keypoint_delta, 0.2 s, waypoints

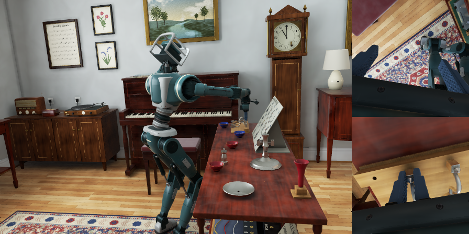R 508 531 2240, 0 100 0, -21 0 -98, 13. L -40 348 2551, 0 100 -1, 49 -1 -87, 110. Base. Camera 592, -1 21 98, 100 6 0

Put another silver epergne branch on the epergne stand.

R494458492503500487508500512 L499500500 B500500500
